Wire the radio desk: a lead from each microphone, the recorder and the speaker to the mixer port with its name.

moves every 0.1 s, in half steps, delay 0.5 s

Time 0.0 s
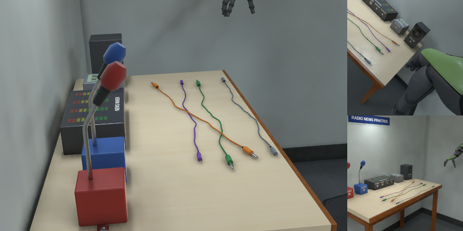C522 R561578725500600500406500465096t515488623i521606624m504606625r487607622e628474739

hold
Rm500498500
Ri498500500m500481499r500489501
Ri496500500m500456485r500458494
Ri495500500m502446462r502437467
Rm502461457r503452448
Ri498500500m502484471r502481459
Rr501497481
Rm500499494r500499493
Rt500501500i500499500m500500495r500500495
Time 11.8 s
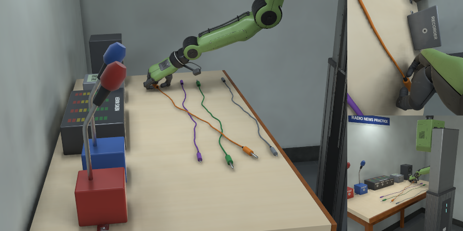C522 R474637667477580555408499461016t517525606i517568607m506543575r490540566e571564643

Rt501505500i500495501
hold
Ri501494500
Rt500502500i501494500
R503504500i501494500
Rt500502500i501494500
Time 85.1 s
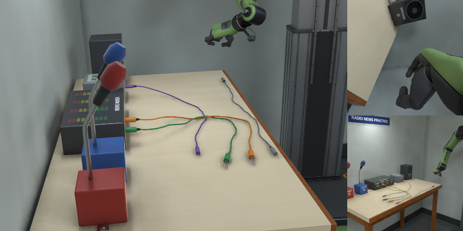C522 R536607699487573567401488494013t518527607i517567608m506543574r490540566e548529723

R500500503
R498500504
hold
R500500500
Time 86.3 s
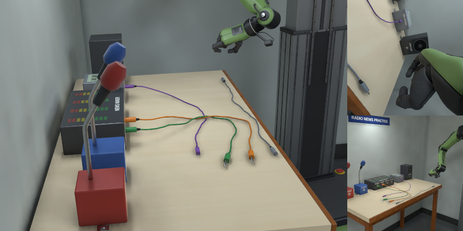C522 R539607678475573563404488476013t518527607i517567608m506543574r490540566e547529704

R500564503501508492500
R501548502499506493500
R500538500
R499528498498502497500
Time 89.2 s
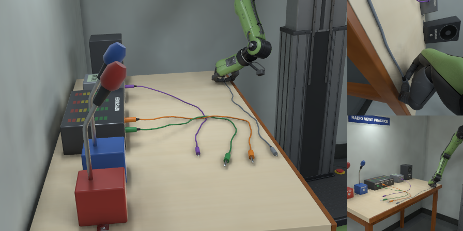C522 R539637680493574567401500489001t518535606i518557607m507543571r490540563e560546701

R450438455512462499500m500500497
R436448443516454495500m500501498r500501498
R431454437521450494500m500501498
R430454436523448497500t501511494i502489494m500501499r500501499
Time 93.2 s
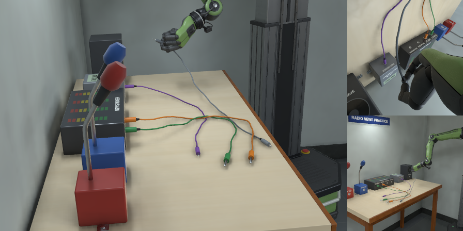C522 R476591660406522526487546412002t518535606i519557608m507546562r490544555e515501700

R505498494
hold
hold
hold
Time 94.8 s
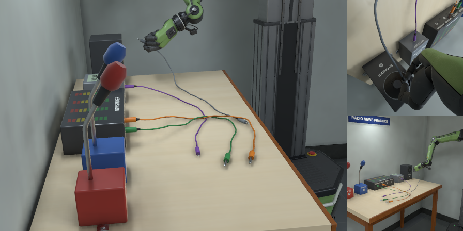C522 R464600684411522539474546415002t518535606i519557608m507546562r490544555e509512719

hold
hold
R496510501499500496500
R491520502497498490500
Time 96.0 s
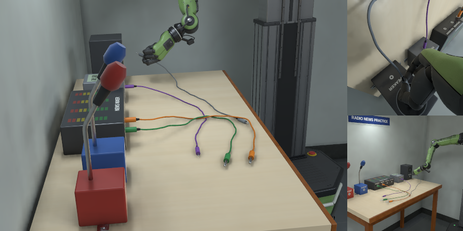C522 R460614685414536537482546413002t517535606i519557608m507546562r490544555e509518721

R490520500497494480500
R492516499497494480500
R492514499497494480500
R493514501495494481500
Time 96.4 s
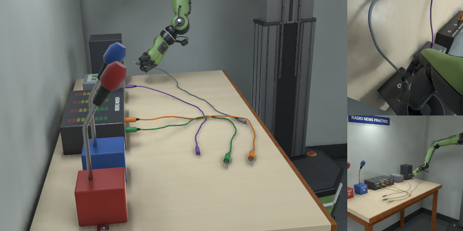C522 R457621685420550532493545411001t518535606i521557608m507545563r490543556e509518722

R496510501495496484500
R497506500496498488500
R499502498
hold
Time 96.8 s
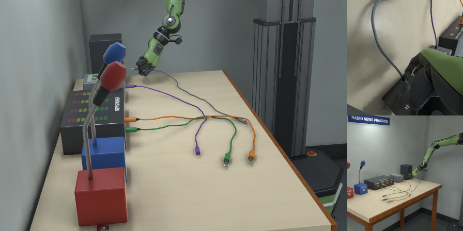C522 R456624685426561528502544410001t518535606i521557608m507545563r490543556e509519723

R500500500
hold
hold
R492500499500502503500
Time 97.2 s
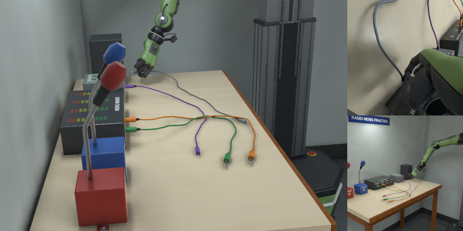C522 R455627685432570524509540409001t518535606i521557608m507545563r490543556e510520724

R479500499496504508500
R474500500496504508500
R483500501
R489500499498500501500
R492500499497500500500
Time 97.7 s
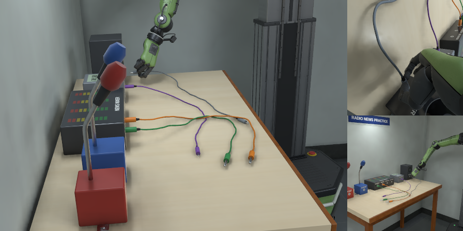C522 R454627685431569524508540408001t518535606i521557608m507545563r490543556e510521724

R492500499
R492500499t502509496
R494500499
R494500499500500500500t502510495i500490494
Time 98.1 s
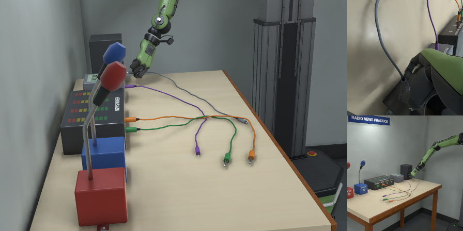C522 R450627685430567524505538408001t518535606i521557608m507545563r490543556e511524725

Rt502512494i500488493
Rt502514492i501486491
Rt502517490i501484489
Rt502518489i502483488
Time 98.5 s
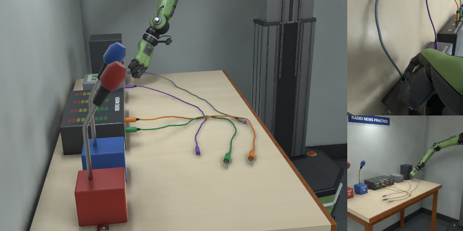C522 R449627684430568523506537407001t519535606i521557608m507545563r490543556e511526726

R498498501499502498500t503524483i505478483
R498496501498502494500t503527480i505477481
R498496501497500492500i506477481
R498496501498500494500
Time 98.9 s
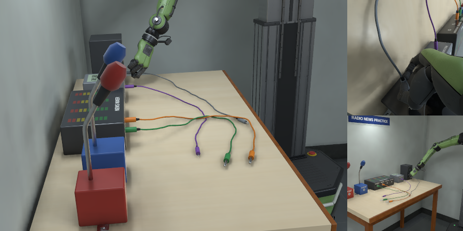C522 R449627684430568522506537407001t519535607i519557608m507545563r490543556e511526726

R496498501
R491500502499498498500
R487500503499494498500
R487498503499492498500
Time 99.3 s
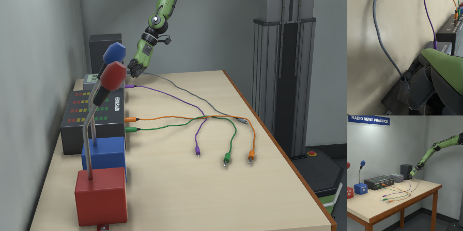C522 R449627684433571521507535407001t519535607i519557607m507545563r490543556e511525725

R484498502499492498500
R481500505499494498500
R481500505497496500500
R481500505497498500500t501527479i506477484
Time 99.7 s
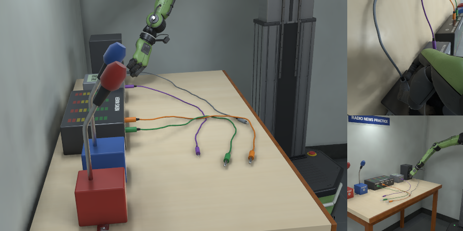C522 R448627684433572519509534406001t520535607i519557607m507545563r490543556e511526726

R481498505497500500500
R481498505498500501500
Ri505477483
hold
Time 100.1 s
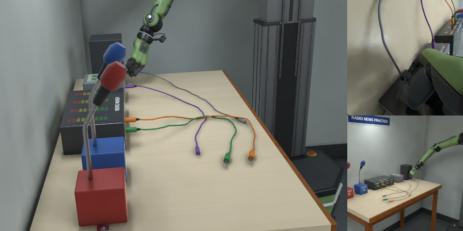C522 R446627684434574515515532406001t522535607i519556606m507545563r490543556e512528726

hold
R494500502504510505500
R503500500503516508500
R506500501504512505500
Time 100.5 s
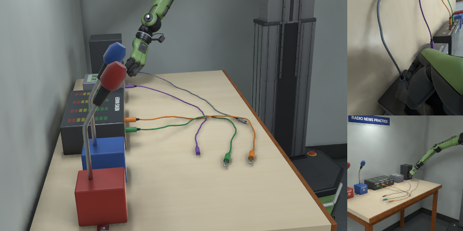C522 R446627684434574513516531406001t523535607i519556606m507545563r490543556e513530726

R504500502501506502500
hold
R502500503i506476481
Rt500521485i504481486
Rt500508496i501492496
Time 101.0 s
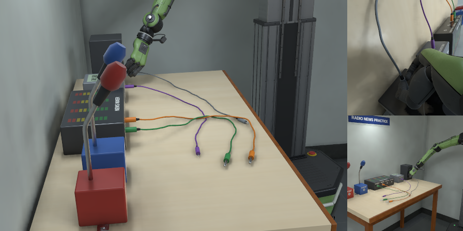C522 R446627684433572519508533406001t523535607i519556607m507545563r490543556e512527726

R500500503t500499500i500501500
Rt501498500i500502500
Rt501496500i500503500
Rt501495500i500504500
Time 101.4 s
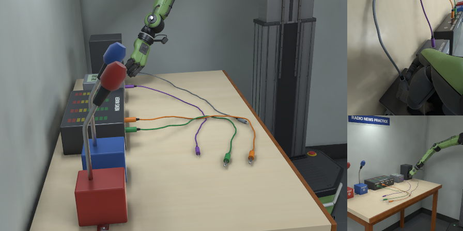C522 R446627684433572520507533406000t522535607i518557608m507545563r490543556e512527726

Rt498492500i499508500m500499505r500498504
Rt496495500m500499506r500497506
Rm500500506r500498506
Rm500500506r500500505
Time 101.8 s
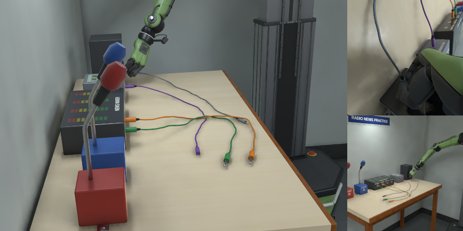C522 R446626684433571520507533406004t522533607i518559608m507545563r490543556e512527726

Rt499500500m500500505r500500504
hold
hold
hold
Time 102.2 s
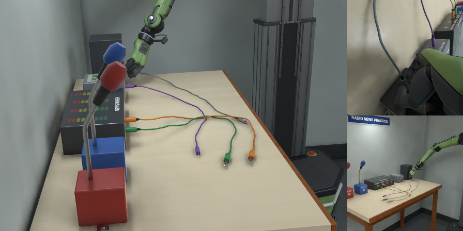C522 R446627684433571520507533406014t519526607i517567608m507544569r490540562e512527726

R502498499m500500501
R506492498499498493500t499500500
R512486496499498486500
R516480495500496477500
R519476495502496473500
R516476498501498472500
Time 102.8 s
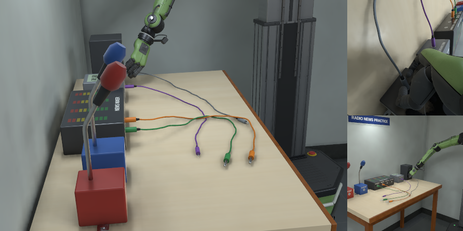C522 R446627684433572520507533406014t518526607i517567608m507544574r490540566e512527726

R512480499498498471500
R507478499496498472500
R508476501496500472500
R514474495496502472500
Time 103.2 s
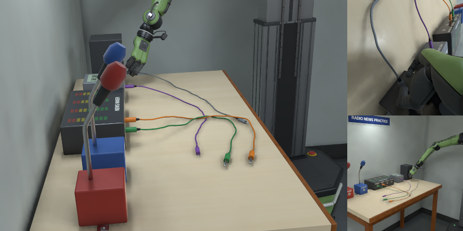C522 R449624683442579519513531406014t517526607i517567608m507544574r490540566e510520722

R522472483495502471500
R544474453494500469500
R570480423495498468500
R585486407498496474500
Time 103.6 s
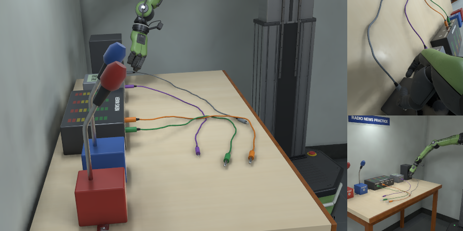C522 R452619683461591517521526406014t517526607i517567608m507544574r490540566e509517720

R586490403500496480500
R573496415498496491500
R554502433498498504500
R528510455497502512500
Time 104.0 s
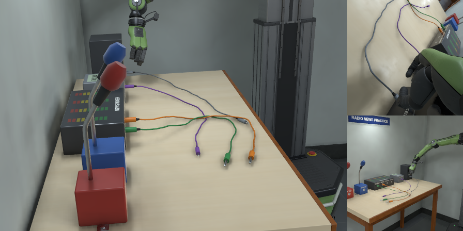C522 R462614674482598513525517405014t517526607i517567608m507544574r490540566e509515715

R510516474496508518500
R502518483496510521500
R501514484496510521500
R500512487496510521500
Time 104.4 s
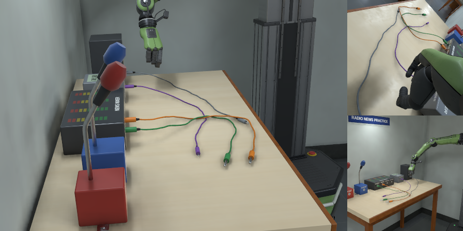C522 R477613657490599512529515405014t517526607i517567608m507544574r490540566e510510706

R501510489496510521500
R504508492496510521500
R505504494496510521500
R505500494496512521500
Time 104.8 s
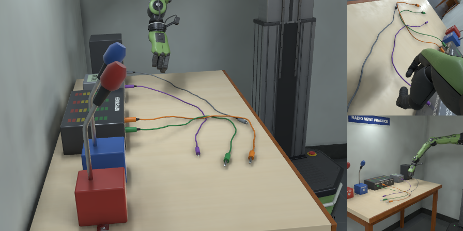C522 R478617651476596511521516404014t517526607i517567608m507544574r490540566e510509705

R506498495496512521500
R506496498496510521500
R507492499496510521500
R508488501496510521500
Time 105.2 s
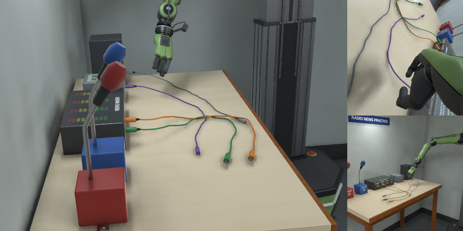C522 R478618649464593511512516402014t517526607i517567608m507544574r490540566e510509705

R510486503496510521500
R509484505496510521500
R511482507496512521500
R515478503493512518500
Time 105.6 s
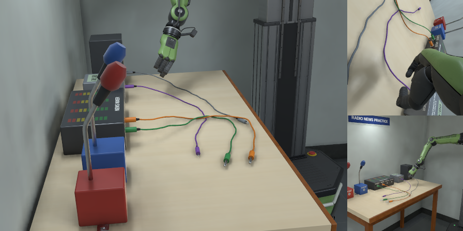C522 R479617648451586512502514401014t517526607i517567608m507544574r490540566e510509704

R520478497487516510500
R528484481475524494500
R536490465462532481500
R535494460457538477500
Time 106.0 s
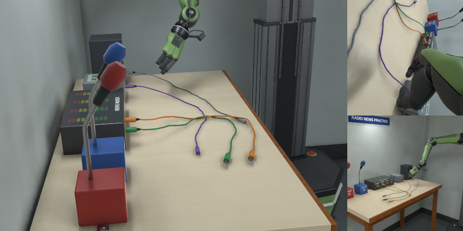C522 R480614649439578513492511401014t517526607i517567608m507544574r490540566e510509704

R535496460458542479500
R537496459461544479500
R538494455463546478500
R544494449462554477500
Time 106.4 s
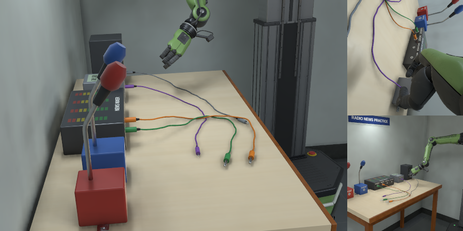C522 R485610647440579512477497403014t517526607i517567608m507544574r490540566e510513707

R550492441462560474500
R558492435464562470500
R561492432465560469500
R555492440474550472500
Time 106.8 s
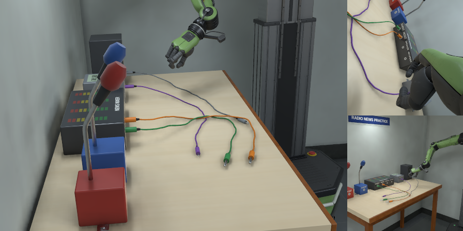C522 R494611638456590504446477419014t517526607i517567608m507544574r490540566e514531715

R541492455484534479500
R522496476491516489500
R505498494498506497500
hold
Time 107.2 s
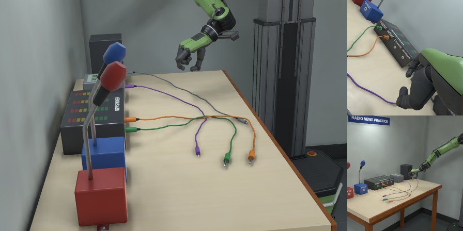C522 R508610623477597492410476463014t517526607i517567608m507544574r490540566e527552708

R501500502
hold
hold
B502500499
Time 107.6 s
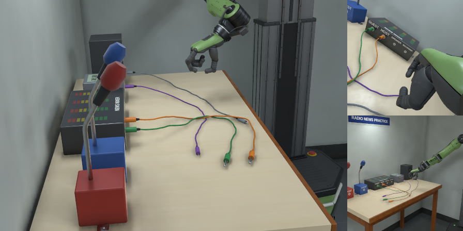C522 R513609616485598488404483480014t517526607i517567608m507544574r490540566e534557701

B509500498
B518500495
B528500492
B537500490
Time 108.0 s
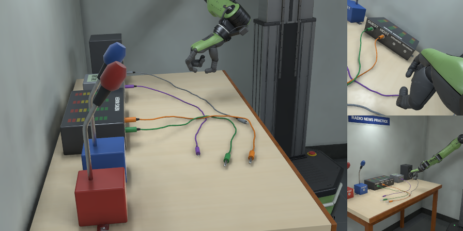C522 R514609617485598488404483480014t517526607i517567608m507544574r490540566e534557701

B546499488
B553499485
B559499484
B564499484
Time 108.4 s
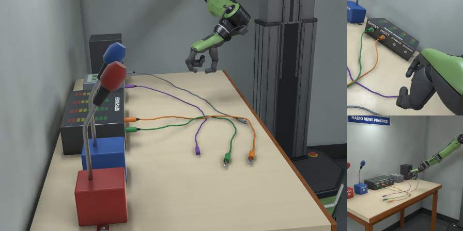C522 R513609613485598488403483481014t517526607i517567608m507544574r490540566e535557696

R500500497 B568499482
B570499481
B571499480
R498500501 B571499480
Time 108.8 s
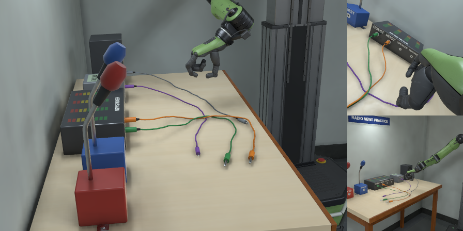C522 R513609596484598489403483485014t517526607i517567608m507544574r490540566e538557679

B569499481
B566499482
B562499482
B556499484
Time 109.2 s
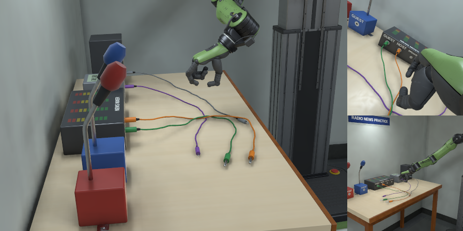C522 R512609574484598490402483491014t517526607i517567608m507544574r490540566e542557655

B549499487
B541499489
R501498502 B533499492
B524499494
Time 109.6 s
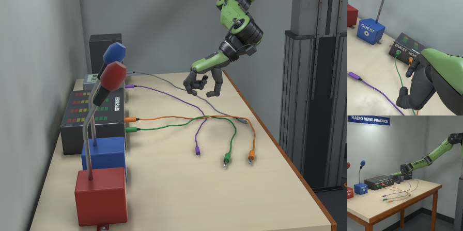C522 R509609553483598491402483496014t517526607i517567608m507544574r490540566e544557633

B514500498
hold
R501498504
hold
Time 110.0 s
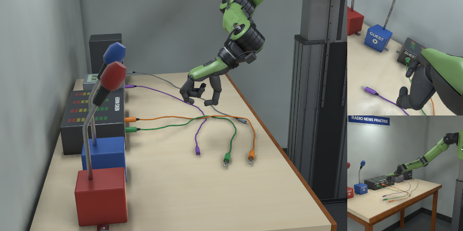C522 R507609540483598491402483500014t517526607i517567608m507544574r490540566e544557619

hold
hold
R499526488499500496500 B500500500
R497552482497498490500
